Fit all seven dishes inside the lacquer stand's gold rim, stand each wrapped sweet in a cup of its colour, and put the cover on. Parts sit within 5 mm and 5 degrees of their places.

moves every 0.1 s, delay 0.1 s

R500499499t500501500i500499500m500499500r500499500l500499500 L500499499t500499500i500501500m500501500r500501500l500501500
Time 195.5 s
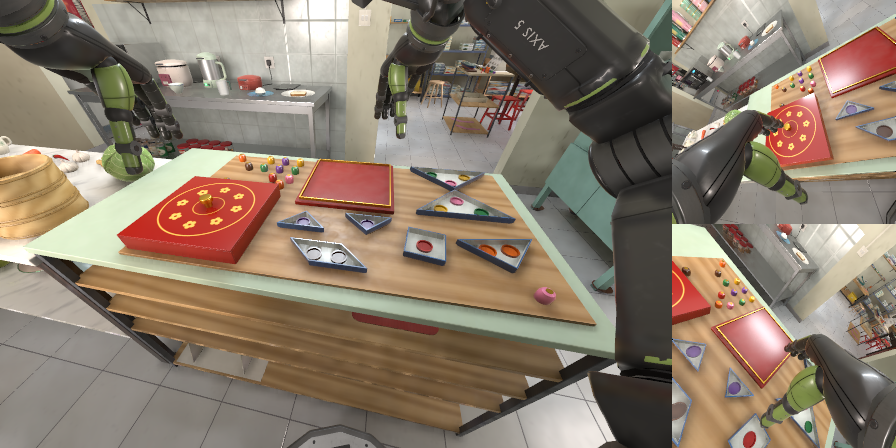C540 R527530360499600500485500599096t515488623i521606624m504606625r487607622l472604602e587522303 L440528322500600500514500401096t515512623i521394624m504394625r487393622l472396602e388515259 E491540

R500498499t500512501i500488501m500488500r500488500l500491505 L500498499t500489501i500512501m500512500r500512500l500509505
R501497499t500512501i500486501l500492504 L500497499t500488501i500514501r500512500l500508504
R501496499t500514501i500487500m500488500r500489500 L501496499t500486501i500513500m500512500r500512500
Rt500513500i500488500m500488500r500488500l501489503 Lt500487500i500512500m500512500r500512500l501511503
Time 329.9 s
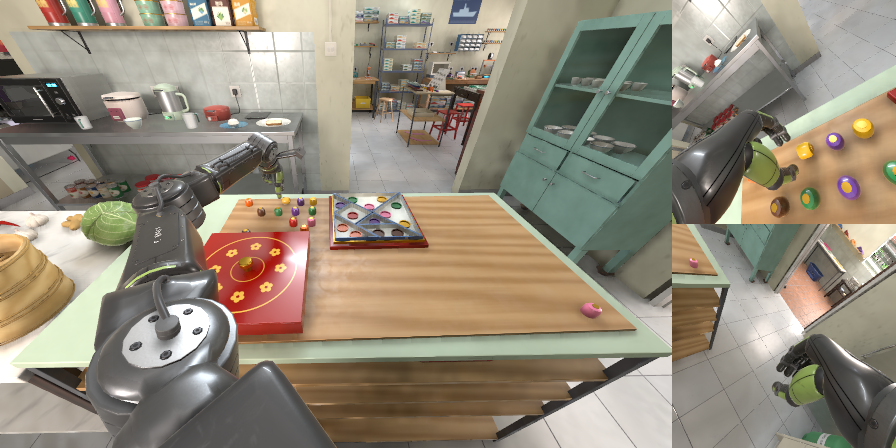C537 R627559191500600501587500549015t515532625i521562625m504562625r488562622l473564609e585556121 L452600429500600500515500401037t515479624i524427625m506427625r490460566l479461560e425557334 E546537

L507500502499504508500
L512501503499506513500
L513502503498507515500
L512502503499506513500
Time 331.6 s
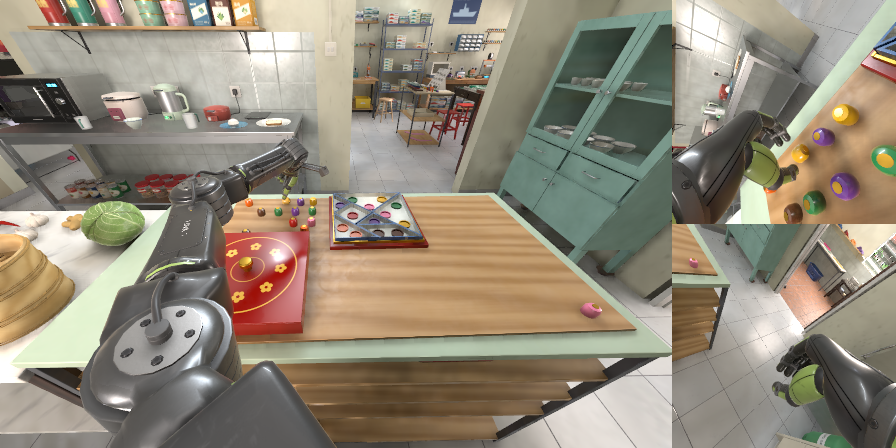C537 R627560191500600501587500549015t515532625i521562625m504562625r488562622l473564609e585556120 L457602430455590500500500400037t515479624i524427625m506427625r490460566l479461560e439558341 E546537

L502511499500502511500
L501515499500501505500t500495500i500504500m500504500
L500514499500500502500
L500510500m500504500
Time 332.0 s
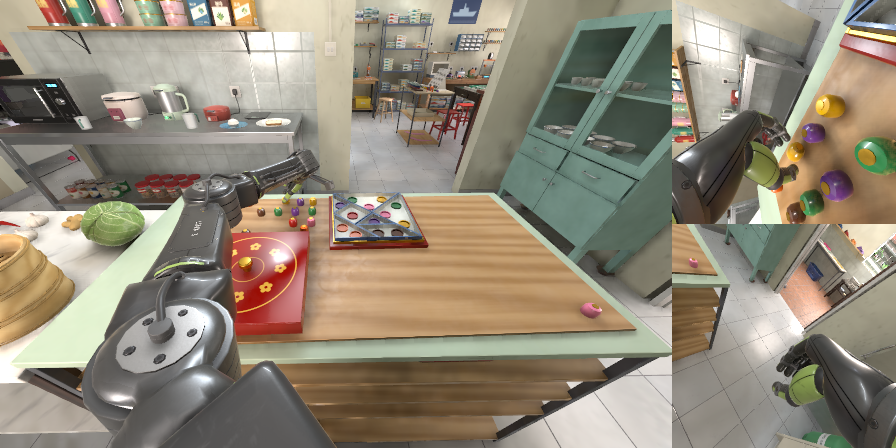C537 R627560191500600501587500549015t515532625i521562625m504562625r488562622l473564609e585556120 L457608430444583501498500400033t515477624i524429625m506429625r490460566l479461560e442560342 E546537

L500505500t500497500i500503500m500504500
Lt499497500i500503500
Lt500501500i500499500m500499500
Lt500491498i499503499m500504499r500500499l500500499
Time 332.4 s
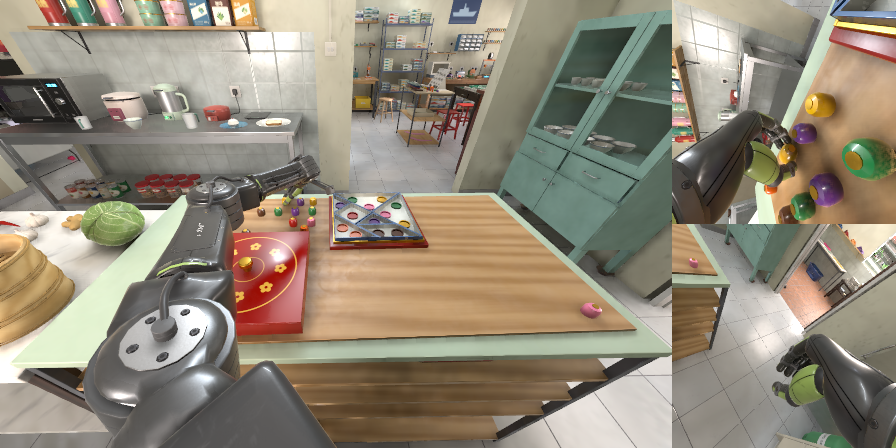C537 R627560191500600501587500549015t515532625i521562625m504562625r488562622l473564609e585556120 L457610430443582501499500400025t515473624i524433625m506433625r490460566l479461560e442561342 E546537

Lt502481494i499509498m499509497r500500497l500500497
Lt502477492i499511497m499511496l501500497
L500498500t502481494r500500497
L500493500500500498500t501483495m500509497r500500497l501499498
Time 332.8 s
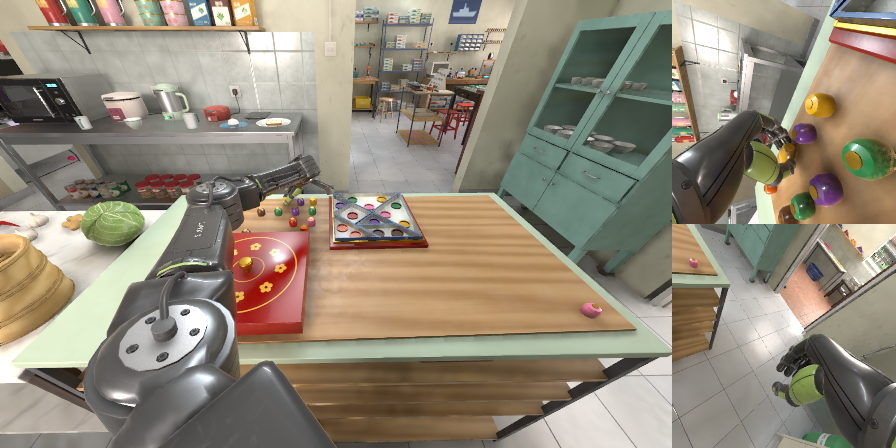C537 R627560191500600501587500549015t515532625i521562625m504562625r488562622l473564609e585556120 L457610430443582501498500400021t516470623i524433625m506434624r490460563l479461557e442561342 E546537

L499488499500500495500t501485496i499509498m500508497l501500498
L498489499500500488500t501486496i499508498m500507498r500500497l500500498
L496492499500500482500t500487497i499507499m500506498l500500498
L495496500500500477500t500489497i499506499m500505498r500499497l500500498
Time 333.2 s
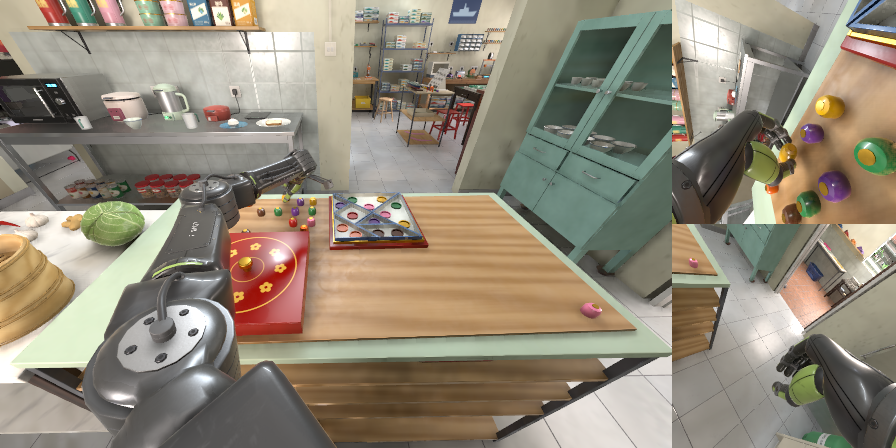C537 R627560191500600501587500549015t515532625i521562625m504562625r488562622l473564609e585556120 L457606430454589501498500400021t515470624i524434625m506435625r490460560l479460554e437559340 E546537

L495498500499500473500t500490498l500499498
L495498500499500471500t500492498i499505499m500504499l500499498
L495498500500500471500t500493498i499504499m500503499r499499498
L494499500500500472500t501494498i499503499l500499499
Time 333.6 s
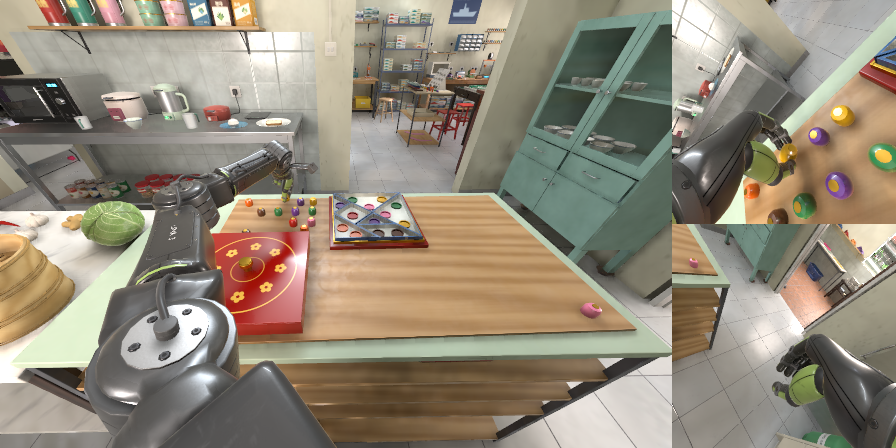C537 R627560191500600501587500549015t515532625i521562625m504562625r488562622l473564609e585556120 L457606430492600500498499400022t515471624i524434625m506434625r490459557l479459552e428558336 E546537

L494500500500499472500t501495499m500502499r500499499
L495500500500499472500i500503499r500498500
L495500500500500472500t500493498i500504499m500503499
L496502500500500475500t500491498
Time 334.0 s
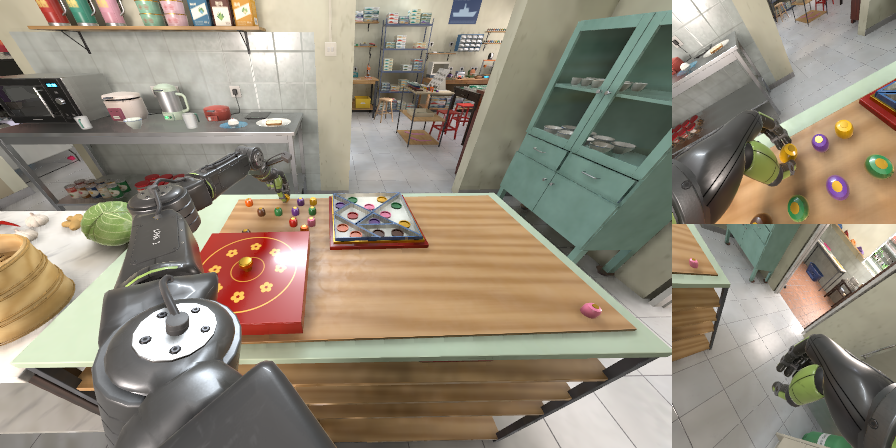C537 R627559191500600501587500549015t515532625i521562625m504562625r488562622l473564609e585556121 L456606430533594499498499400023t515472624i523434625m506434625r490457556l478459551e422559332 E546537

L497504500501499479500i499505499m500504499r500500499
L499507500500500486500t501491498m500505499
L500507500500500493500t501493498i499504499m500504499
L502505499500500497500t500498500i500501500m500501500r500500501
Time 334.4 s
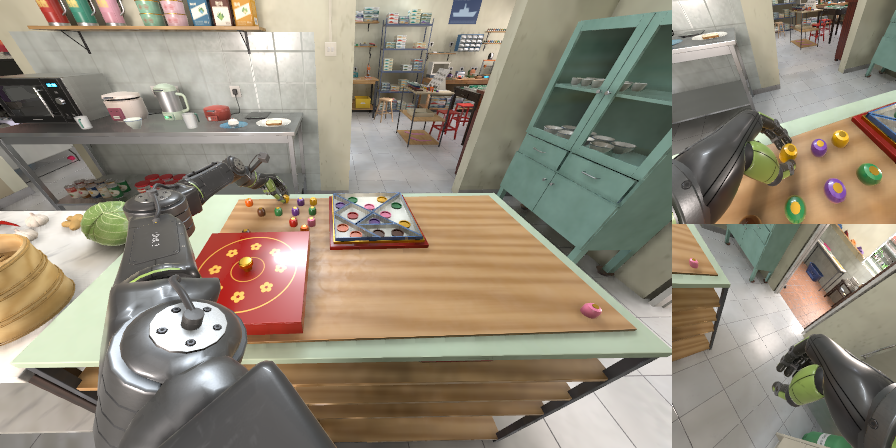C537 R627559191500600501587500549015t515532625i521562625m504562625r488562622l473564609e585556121 L456608430557582499498500400022t515471624i523434625m506435625r490457556l478459551e422561332 E546537

Lt500501500i500499500m500498500
Lt500503500i500497500m500496500
L501499500t500505500i500495500m500495500
Lt500506500i500494500m500495500r500501504l500500503
